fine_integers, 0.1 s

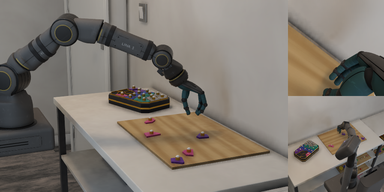R 605 -259 76, 0 0 -100, 97 -24 -1, 17, tips 12 24 104, 17 54 105, 3 54 105. Base. Camera -118 -1612 513, 36 90 -24, 93 -38 -1
60486,-25932,7643,-24646,-19375,14,1702,1248,2435,10433,1738,5419,10520,300,5376,10464,0,0,0

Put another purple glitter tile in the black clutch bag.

60458,-31343,5743,-24540,-19670,-12,1639,1237,2448,10432,1736,5425,10518,302,5383,10461,0,5,0
